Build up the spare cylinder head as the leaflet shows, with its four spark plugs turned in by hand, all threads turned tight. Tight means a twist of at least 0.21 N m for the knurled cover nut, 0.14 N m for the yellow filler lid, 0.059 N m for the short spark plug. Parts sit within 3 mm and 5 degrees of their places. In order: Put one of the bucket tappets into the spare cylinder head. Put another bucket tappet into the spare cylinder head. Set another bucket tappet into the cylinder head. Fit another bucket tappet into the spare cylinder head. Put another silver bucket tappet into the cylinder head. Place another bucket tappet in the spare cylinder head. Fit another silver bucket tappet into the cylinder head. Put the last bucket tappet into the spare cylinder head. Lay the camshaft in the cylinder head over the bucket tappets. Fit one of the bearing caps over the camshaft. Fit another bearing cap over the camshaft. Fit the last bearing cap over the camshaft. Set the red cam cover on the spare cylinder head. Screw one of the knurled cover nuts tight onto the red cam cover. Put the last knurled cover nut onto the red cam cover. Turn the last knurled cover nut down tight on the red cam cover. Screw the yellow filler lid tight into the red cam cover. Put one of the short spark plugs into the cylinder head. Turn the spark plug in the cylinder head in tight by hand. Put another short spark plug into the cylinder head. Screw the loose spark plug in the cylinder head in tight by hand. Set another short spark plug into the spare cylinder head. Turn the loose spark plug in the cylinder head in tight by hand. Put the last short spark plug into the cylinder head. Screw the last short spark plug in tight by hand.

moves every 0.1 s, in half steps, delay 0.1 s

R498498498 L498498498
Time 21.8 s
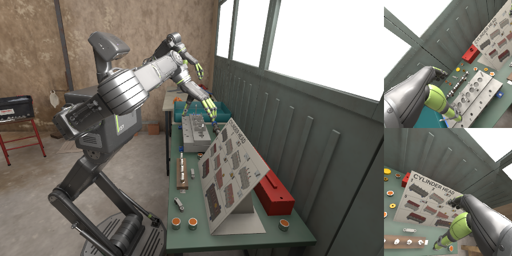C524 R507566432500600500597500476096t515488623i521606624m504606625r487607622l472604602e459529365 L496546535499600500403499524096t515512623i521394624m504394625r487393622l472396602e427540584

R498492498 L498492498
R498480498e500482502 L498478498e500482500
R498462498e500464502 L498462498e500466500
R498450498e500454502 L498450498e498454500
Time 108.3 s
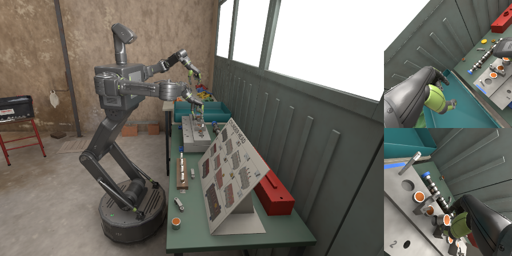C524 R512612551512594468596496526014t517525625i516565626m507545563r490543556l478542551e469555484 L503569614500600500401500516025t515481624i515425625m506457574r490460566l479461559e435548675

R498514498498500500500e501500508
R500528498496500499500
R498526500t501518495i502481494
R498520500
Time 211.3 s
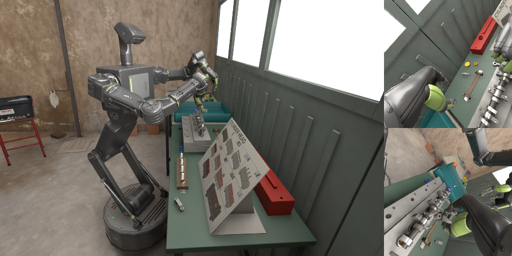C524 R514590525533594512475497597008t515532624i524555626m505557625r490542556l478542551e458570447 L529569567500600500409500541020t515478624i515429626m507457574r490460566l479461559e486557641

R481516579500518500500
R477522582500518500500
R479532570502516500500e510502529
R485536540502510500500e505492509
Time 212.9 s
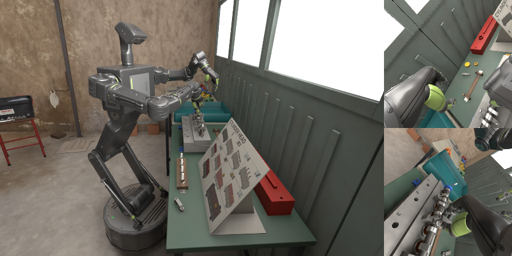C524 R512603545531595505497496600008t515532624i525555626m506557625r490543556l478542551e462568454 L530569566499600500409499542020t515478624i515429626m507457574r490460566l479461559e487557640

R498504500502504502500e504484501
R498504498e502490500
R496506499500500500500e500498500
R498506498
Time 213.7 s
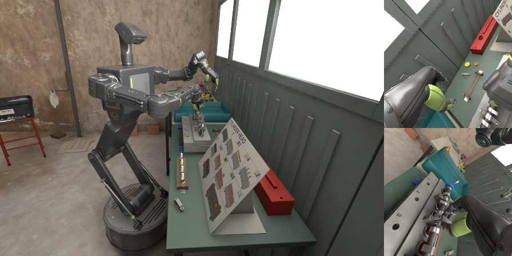C524 R512606545529595505499495600008t514532624i525555626m505557625r490543556l478542551e462566454 L530569566500600500409500542020t515478624i515429626m507457574r490460566l479461559e487557640

R498506498
R498506498t504522493m500492497
hold
hold
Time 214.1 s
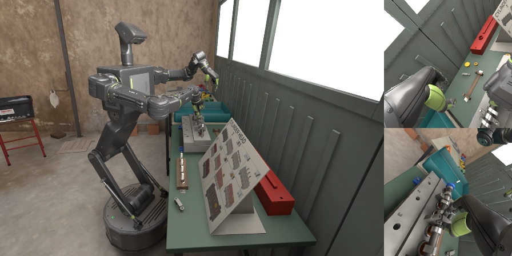C524 R512608545529595505499495600008t515532624i525554626m506557625r490543556l478542551e462567454 L530569566500600500409499542020t515478624i515429626m507457574r490460566l479461559e487557640

hold
Rt503517495i497490496m500494497
Rt501506499i499496499m500498499
Rt500499500i500501500m500501500
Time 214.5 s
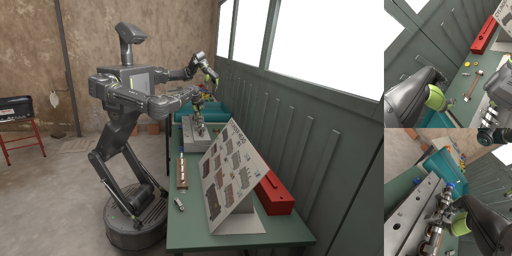C524 R512608545529595505499495600009t515532625i524555626m506557625r490543556l478542551e462567454 L530569566500600500409499541020t515478624i515429626m507457574r490460566l479461559e486557640

Rt500497500i500503500m500503500
Rt500496500i500505500m500505500
Rt500487499i501517500m500515500r500498503l501498502
Rt500490499i499515499m500513500r500497504l500499503
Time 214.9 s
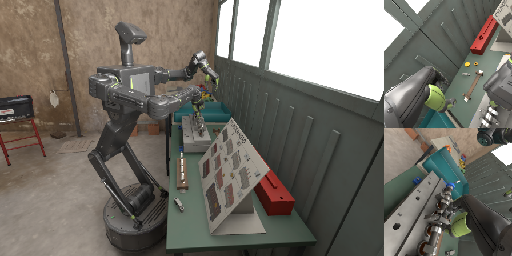C524 R512608545530595505499495600016t515528625i525558626m506561625r490543556l478542551e462567454 L530569566499600500409499541020t515478624i515429626m507457574r490460566l479461559e487557640

Ri499512499r500499505l501498506
Rt500498500r500499503l500499504
Rt500501500i500501500r500500502
Rt500502500r500500502l500500502
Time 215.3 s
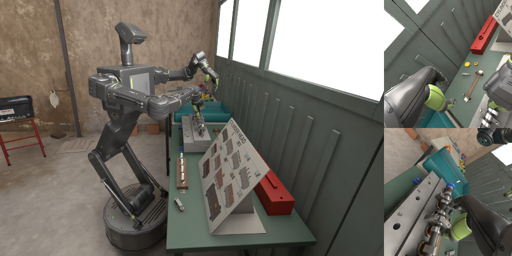C524 R512608545530595505499495600038t515519624i524573625m506572625r490541562l478539557e462567454 L530569566500600500409499542020t515478624i515429626m507457574r490460566l479461559e487557640

Rr500500502
R495494497r500500502
R494472485500502500500r500500502l500500502
R493452467500506502500r500500502
R489462433501512504500r500500502
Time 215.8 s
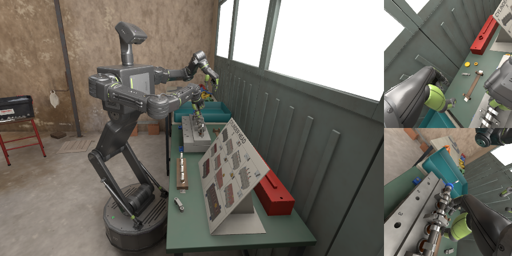C524 R512604543529595504500495600036t515521624i524572625m506572625r490541564l478539559e462566453 L530569567499600500409499542020t515478624i515429626m507457574r490460566l479461559e487557640

R482484404501518506500
R480496390501520506500l501500500e454496418
R483500391501520506500e451494424
R483500391499520506500e445494427
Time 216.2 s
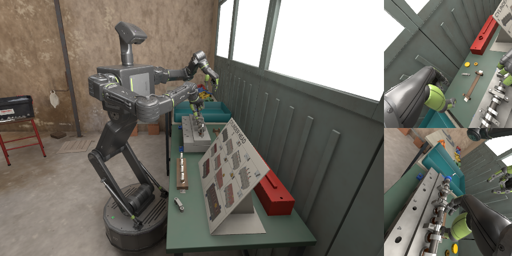C524 R509601526527596502512495599036t515521624i524572625m506572625r490541566l478539560e455563438 L530569566499600500409500542020t515478624i515429626m507457574r490460566l479461559e487557640

R483498393499520506500
R483498393501520506500
R481498394501520508500
R482498389501520508500
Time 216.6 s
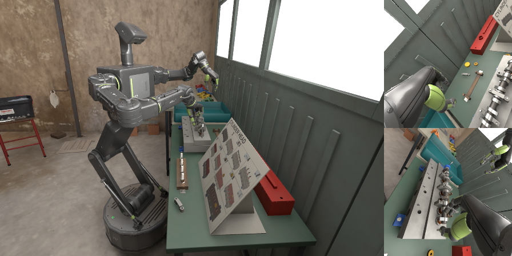C524 R505601499522598498529495596036t515521624i524572625m506572625r490541566l479539559e442563422 L530569566499600500409500542020t515478624i515429626m507457574r490460566l479461559e486557640

R483500391501520506500
R481500392501520506500e431492457
R479500394503520506500e430490461
R481498392503520506500
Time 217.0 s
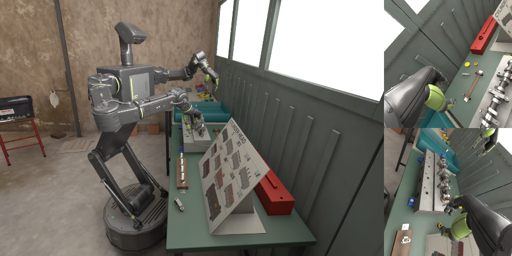C524 R502601478517598497542496591036t515521624i524572625m506572625r490541566l479539559e426563411 L530569566499600500409500542020t515478624i515429626m507457574r490460566l479461559e486557640

R479502392503520506500
R479502392503520506500
R479506392503520506500
R481514392503522506500
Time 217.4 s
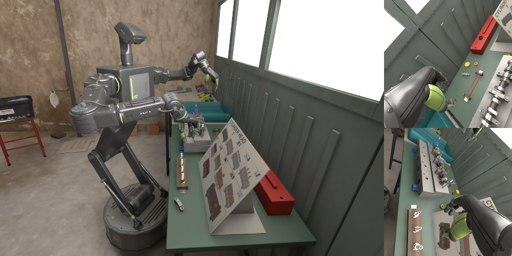C524 R497602454513599497555495583036t515521624i524572625m506572625r490541566l479539559e411562405 L530569566499600500409500541020t515478624i515429626m507457574r490460566l479461559e486557640

R483524393503522506500e454498490
R486534399503520504500
R488544403503520504500
R491554406503522506500
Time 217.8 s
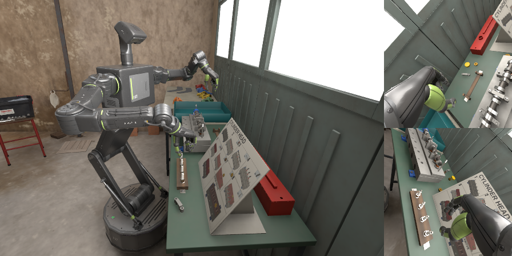C524 R493609428508600498569495572036t515521624i524572625m506572625r490541566l479539559e401563403 L530569566500600500409500542020t515478624i515429626m507457574r490460566l479461559e486557640

R493558410503522504500
R496564412503520504500
R496564414505520503500
R496568416505520503500
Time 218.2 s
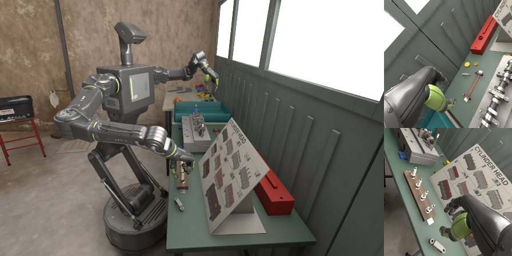C524 R492622408504600500580496560036t515521624i524572625m506572625r490541566l479539559e399567403 L530569566500600500409500542020t515478624i515429626m507457574r490460566l479461559e486557640

R495570424502518502500e521520507
R495562452500512502500e521518507
R497548478
R499530496
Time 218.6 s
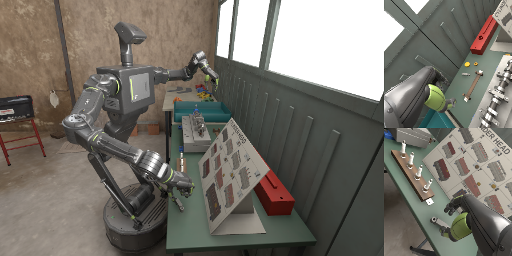C524 R491637394502600502586497551036t515521624i524572625m506572625r490541566l479539559e403572405 L530569566500600500409499541020t515478624i515429626m507457574r490460566l479461559e486557640

hold
hold
hold
hold
hold
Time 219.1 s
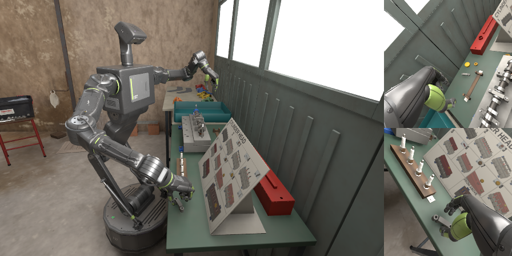C524 R491640394503600502586497551036t515521624i524572625m506572625r490541566l479539559e404574406 L530569566500600500409499541020t515478624i515429626m507457574r490460566l479461559e486557640

R498496502
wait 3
R496502499t500504500i500495500m500495500
R494506497
R494510499t500504500m500495500
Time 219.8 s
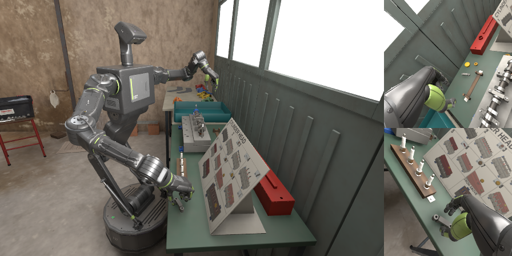C524 R491640394502600502586497551033t515522624i524570625m506570625r490541566l479539559e404574406 L530569566500600500409499541020t515478624i515429626m507457574r490460566l479461559e486557640

R496512501t500504500i500495500m500495500
R498508500i500495500m500495500
Rt500504500i500495500m500495500
Rt500504500i500495500m500495500
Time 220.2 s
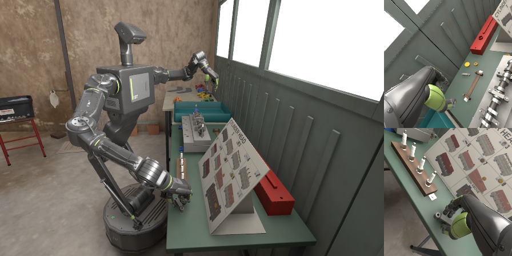C524 R491642393503600502586497551022t515527624i524564625m506564625r490541566l479539559e404575406 L530569566500600500409499541020t515478624i515429626m507457574r490460566l479461559e486557640

Rt500504500i500495500m500495500
Rt500504500i500495500m500495500
Rt500504500i500495500m500495500
Rt500504500i500495500m500495500
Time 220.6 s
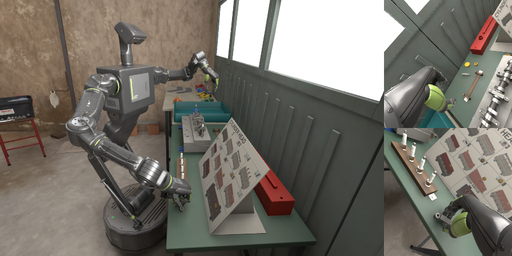C524 R491642393503600502586497551012t515531624i524559626m506558626r490541566l479539559e404575406 L530569566500600500409499542020t515478624i515429626m507457574r490460566l479461559e486557640

Rt500503499i499498499m500498499
R498496500t501511497i498496498m500496497r500500498l500500498
R498490502t502519493i498493496m499493495r500500497
R499462508500498500500t502520493i498491497m499491496l500500497
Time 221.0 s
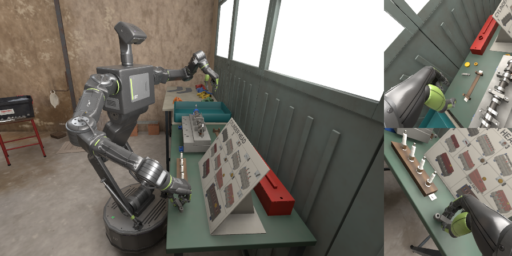C524 R491642393502600502586497551010t515532624i523557625m506557625r490541565l479540559e404575406 L530569566500600500409499541020t515478624i515429626m507457574r490460566l479461559e486557640

R500434516500496498500t502520493i498490497m499491496r500500497
R503420538500488498500t502519494r500500497l501501498
R509416563500480500500l501501498
R513416575500478500500r500500497l501501498
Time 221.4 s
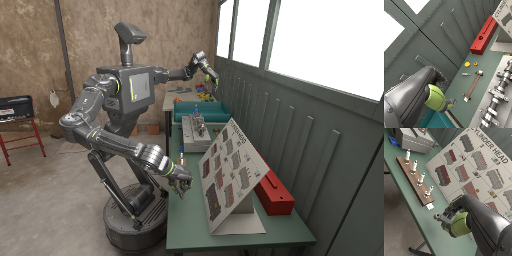C524 R491631398503600502584496554009t515533624i523557626m506557625r490541562l479540556e401571404 L530569566500600500409499542020t515478624i515429626m507457574r490460566l479461559e486557640

R513420575500476500500e514468496
R511420575500476500500i499490496r499500497l500500498
R511418577502476502500
R511420579502476502500t501519493r500501498l500500498
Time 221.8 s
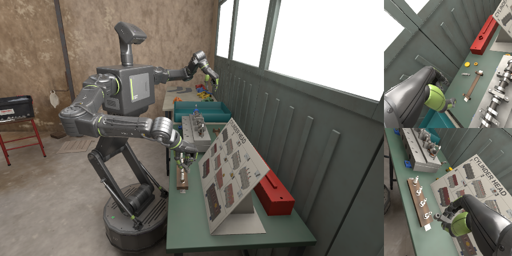C524 R495611416503600502571497570009t515533624i524557626m506557625r490541558l479541553e403564403 L530569566499600500409499541020t515478624i515429626m507457574r490460566l479461559e486557640

R513422579500476500500
R514430583500474500500
R513440589500474500500r499501499l500501499
R514450597502474500500e555480517
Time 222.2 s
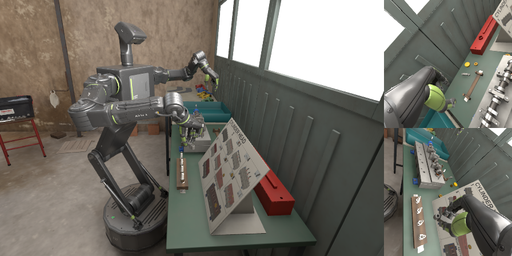C524 R498595434502600503557497582008t514533624i524557625m506557625r491541557l479541552e411560405 L530569566500600500409499541020t515478624i515429626m507457574r490460566l479461559e486557640

R516462601502474500500
R517478605500474500500
R517490607500476500500
R517496609502476500500e564500536
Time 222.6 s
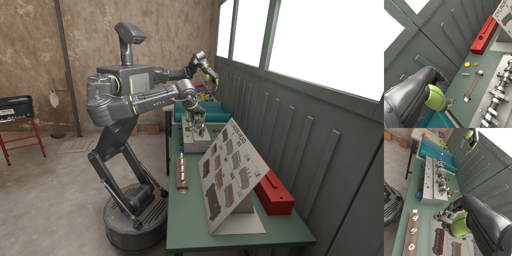C524 R502588457501600503540497592008t514533624i524557625m506557625r490542556l478542551e423557409 L530569566500600500409500542020t515478624i515429626m507457574r490460566l479461559e486557640

R517500607502476498500e564496539
R517502607500478498500
R517506605500478500500
R517508605502476500500
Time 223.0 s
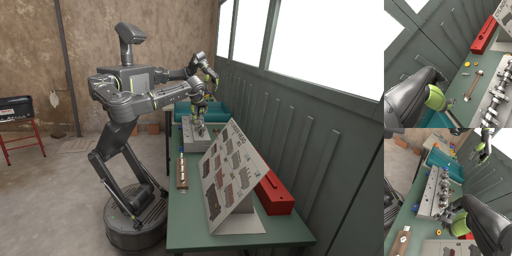C524 R506589481501600503523497597008t514533624i524557625m506557625r490542556l478542551e438557418 L530569566499600500409499541020t515478624i515429626m507457574r490460566l479461559e486557640

R517510605502476498500
R517510607500476498500e563502574
R515512605500476500500e560500580
R514518603502476500500e554500583
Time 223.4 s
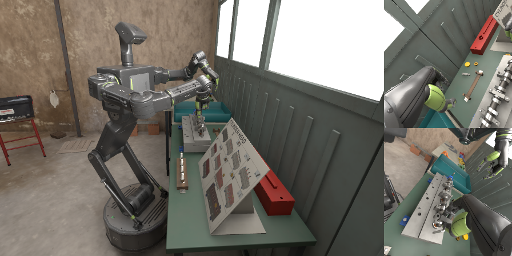C524 R511592504500600503504497600008t514533624i524557625m506557625r490542556l478542551e452558433 L530569566500600500409499542020t515478624i515429626m507457574r490460566l479461559e486557640

R513526595502480498500e548508584
R509534561500486498500
R501540524
R498528502
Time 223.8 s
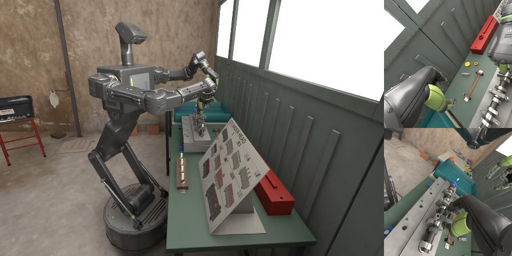C524 R514599521499600503491497600008t514533624i524557625m506557625r490542556l478542551e461559449 L530569567499600500409500541020t515478624i515429626m507457574r490460566l479461559e486557640

hold
hold
hold
hold
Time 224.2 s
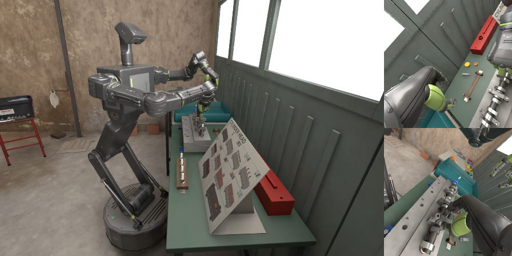C524 R514601521500600504491496600008t514533624i524557625m506557625r490542556l478542551e461562449 L530569566500600500409500542020t515478624i515429626m507457574r490460566l479461559e487557640

hold
hold
R495498497
hold
hold
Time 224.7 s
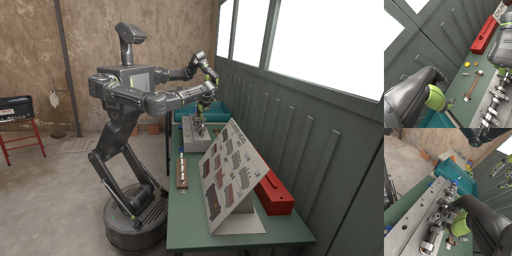C524 R514601521500600503491497600008t514533624i524557625m506557625r490542556l478542551e461562449 L530569566499600500409499541020t515478624i515429626m507457574r490460566l479461559e486557640

Rt503519493r500501499
hold
R498498500
R498500502502500502500
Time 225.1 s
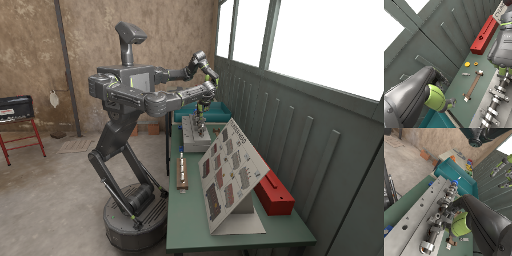C524 R514601521500600503491497600008t515533624i524557625m506557625r490543556l478542551e461562449 L530569566500600500409500542020t515478624i515429626m507457574r490460566l479461559e486557640

R498504502
R498504502500502502500
R500504502501502504500
R501504504501502504500
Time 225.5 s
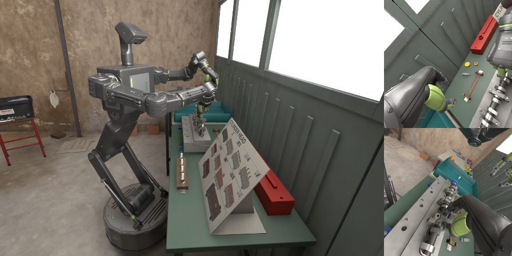C524 R514602522498600504492496600008t515533624i524557625m506557625r490543556l478542551e461563450 L530569566499600500409499541020t515478624i515429626m507457574r490460566l479461559e486557640

R498504502
R496506501
R496506499
R498506498
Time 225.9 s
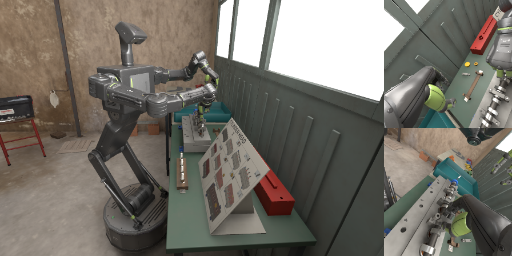C524 R514604523497600504493495600008t515533624i524557625m506557625r490543556l478542551e462563451 L530569566499600500409499541020t515478624i515429626m507457574r490460566l479461559e486557640

R498506498
R498506498
R498504498
R496506499
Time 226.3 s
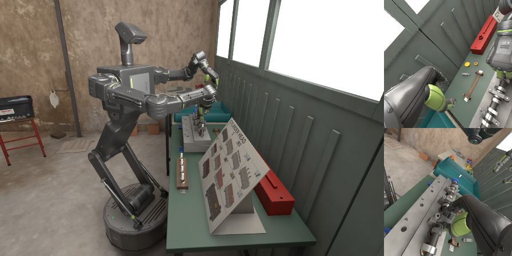C524 R514606522497600504493495600008t515533624i524557625m506557625r490543556l478542551e462565451 L530569566500600500409499542020t515478624i515429626m507457574r490460566l479461559e486557640

R496506501
R498506498
R498504498
hold
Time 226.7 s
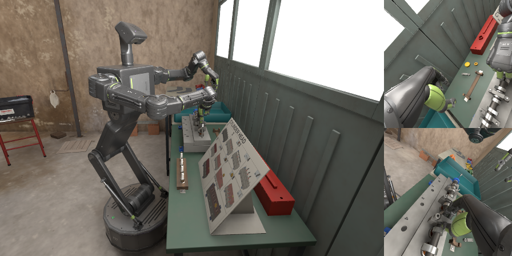C524 R514608522497600504493495600008t515533624i524557625m506557625r490543556l478542551e461566451 L530569566500600500409499542020t515478624i515429626m507457574r490460566l479461559e486557640

R496498501
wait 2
Lt500501500i500498500m500500501
Lt500508501i501490501m499499509
Lt500520501i501479501m498487534
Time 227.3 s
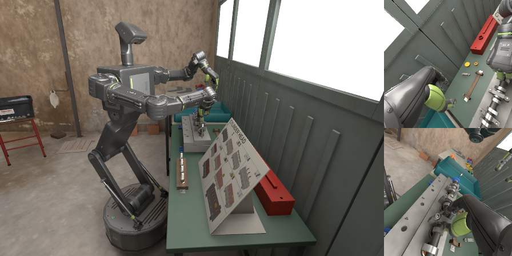C524 R514608523497600504493495600008t515533624i524557625m506557625r490543556l478542551e461566451 L530569566499600500409499542020t515478624i515429626m507457574r490460566l479461559e486557640

Lt501526500i505475500m497463548
Lt500526498i506479498m500446540
Lt500518497i506485497m501449519
Li505492498m502471503
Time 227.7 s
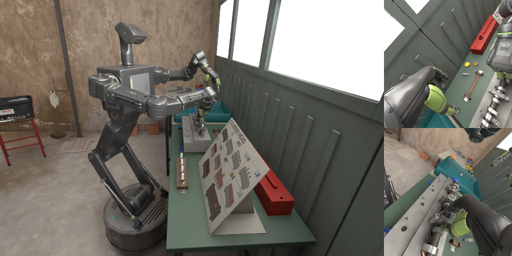C524 R514608523497600504493495600009t515533624i524557625m506557625r490543556l478542551e461566451 L530569566499600500409499542074t515503625i519402626m504426622r490460566l479461559e486557640

Lm501486500
hold
hold
hold
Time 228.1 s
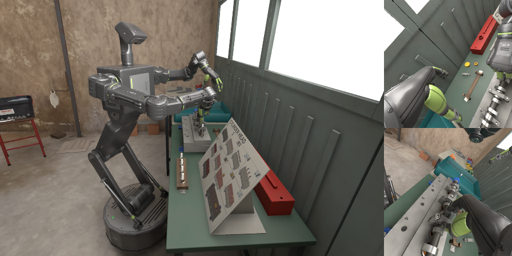C524 R514608523497600504493495600009t515533624i524557625m506557625r490543556l478542551e461566451 L530569566499600500409499542096t515512623i524394624m506394626r490460566l479461559e486557640

hold
Rt502516495i498491497m500493497 L512524488502508498500t500494502i500504501m500503500
Rt501507498i499496499m500497499 L529550476504516497500t500482502i500515501m500512500
Rt500499500i500501500m500501500 L542570468506522497500
R497494496t500497500i500503500m500503500 L549580463505526495500t500488500i500511500m501511500
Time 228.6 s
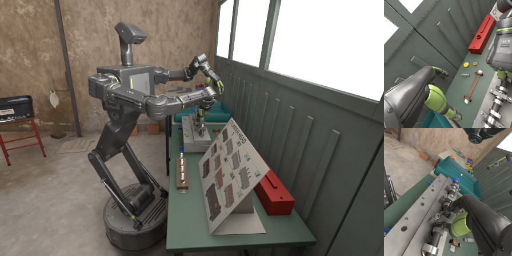C524 R514608523497600504493495600009t515533624i524557626m506557625r490543556l478542551e461566451 L533575564500600501412500547093t515507624i524400626m506398626r490460566l479461559e487559639

R492470489500506500500t500496500i500505500m500505500 L551584461505528493500t500492499i500511500m501511500
R487446478500512500500t500493500i500509500m500509500r500500503l500499501e492470469 L551586461503528494500t500489500i500512500m500511500
R476450459500522500500t500496500m500507500r500499503l501498505e476474443 L551584461503528494500t500487500i500511500m500512500
R468466442500532500500t500499500i500505500r500498507l500499504e461484425 L551584461505528491500t500488500i500511500m500512500
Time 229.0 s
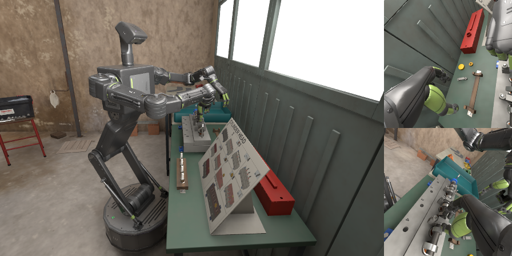C524 R514604521497600505496495600016t515529624i524560626m506561625r490543556l478542551e460563448 L544591557503600504421500562065t515493624i524414626m507411626r490460566l479461559e491567634

R465476434500536500500m500501500r500499504l500499503e450484418 L551584461505528491500i500505500m500512500
R465478434498536500500l500500502e447482425 L551584461503528492500t500498500i500505500m500506500
R465480436498536500500r500500502 L551586463501528492500t500501500m500501500
R467478436498536500500l501500502 L552586464501528492500t500496499i500505499m500502499r500500498l500500499
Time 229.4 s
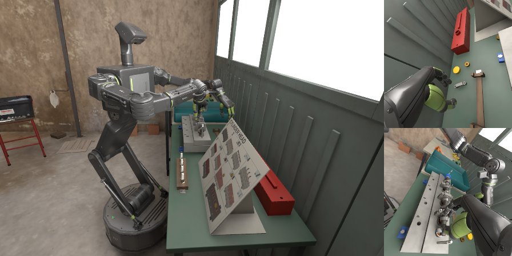C524 R507596507498600505523496597025t515527624i524567626m506567625r490541562l478540556e450559430 L557613548510599506439501579038t515480625i524426626m506426626r490460566l479461559e495576626

R467478436500536500500r500500502 L550586465503526492500t500501500i500501500m500501500r500500499l500500501
R465480436500536500500r500500502l500500502 L544586468501524494500t500496499i500502499m500504499l500501500
R465480434498536500500r500500502 L527574478501516494500t500501500i500498500m500501500r500500501l500500501
R467478436498536500500e438474458 L511552490i500499500
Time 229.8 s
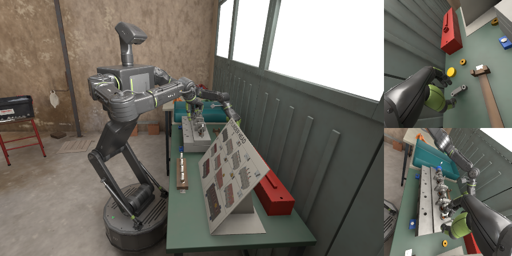C524 R500592493500600505549496587025t515527624i524567626m506567625r490541564l479540558e436555417 L568632540515599505456502590035t515479624i524429625m506428625r490460565l479461559e499585614

R465478436498536500500r500499501 L502526498m500499500
R465478436498536502500l501499501 L498508500
R467478436498536502500
R467480436498538500500
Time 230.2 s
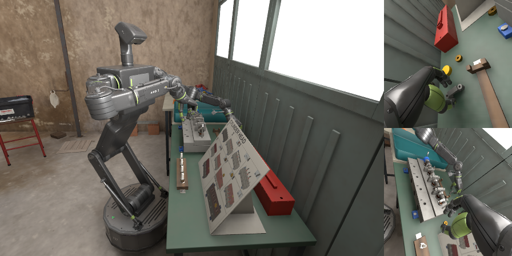C524 R493587479501600503570497571025t515527624i524567626m506567625r490540566l478540559e422551408 L570640539517598505458503591036t515479624i524428625m506428625r490460566l479461560e499588611

R467480436498536500500
R467478436500536500500
R467478436500536500500
R467480436498536502500
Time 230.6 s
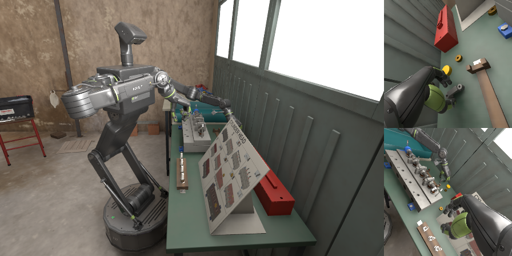C524 R486583465502600503587497548025t515527624i524567626m506567625r490540566l479539560e407549403 L570640539517598505458503591036t515479624i524428625m506428625r490460566l479461560e499588611

R467480438498536502500
R467478438498536502500e445488496
R467478438498536502500e447490497
R467478436498536500500e450492501
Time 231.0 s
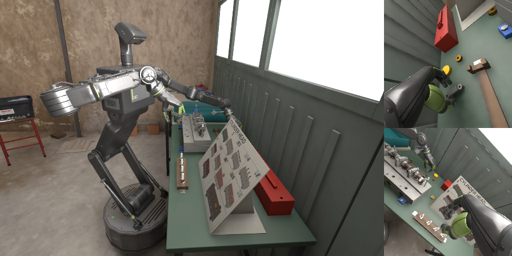C524 R479579451501600502597498523025t515527624i524567626m506567625r490540566l479539560e393547401 L570640539517598505458503591036t515479624i524428625m506428625r490460566l479461560e499588611

R467480436498536500500
R467480438498536502500
R469478438498536502500
R469478438498536500500
